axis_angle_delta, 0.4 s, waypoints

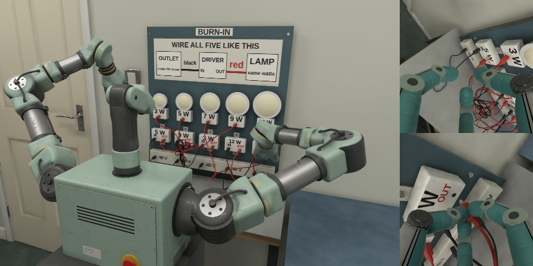R 618 -266 175, 79 0 -61, -61 0 -79, 4, tips 0 -5 143, 12 4 145, -11 3 145. L 500 331 375, 55 0 -83, 83 1 55, 23, tips 0 20 146, 17 -10 146, -16 -9 146. Base. Camera -505 -367 583, 91 32 -28, 34 -94 2

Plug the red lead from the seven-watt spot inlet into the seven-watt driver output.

right position: 1.6 0.1 0.2; rotation: 0.01 -0.16 0.99 2.2; gripper: 0.5; thumb: 0.0 1.1 -0.7; index: -2.2 -1.0 -1.5; middle: 2.3 -1.0 -1.5
left position: 0.0 0.0 0.0; rotation: -0.27 -0.91 0.31 0.4; gripper: 2.2; thumb: 0.0 0.0 0.0; index: 0.0 0.0 0.0; middle: 0.0 0.0 0.0
base: 0.0 0.0 0.0
